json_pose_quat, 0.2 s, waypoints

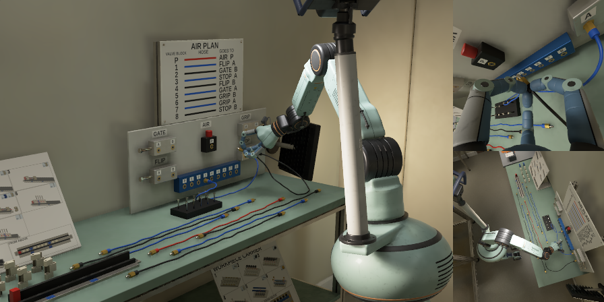R 616 -207 167, 77 29 -57, -46 -37 -81, 8, tips 0 -11 130, 12 5 132, -11 5 132. Base. Camera -790 1548 659, 63 -74 -21, -76 -65 1
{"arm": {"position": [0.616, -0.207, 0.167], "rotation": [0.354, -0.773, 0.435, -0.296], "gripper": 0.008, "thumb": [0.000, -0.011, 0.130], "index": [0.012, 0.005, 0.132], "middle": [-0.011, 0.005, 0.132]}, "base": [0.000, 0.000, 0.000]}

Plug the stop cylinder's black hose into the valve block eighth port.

{"arm": {"position": [0.626, -0.239, 0.128], "rotation": [0.349, -0.716, 0.515, -0.317], "gripper": 0.000, "thumb": [0.000, -0.008, 0.129], "index": [-0.002, 0.000, 0.122], "middle": [0.003, 0.000, 0.122]}}
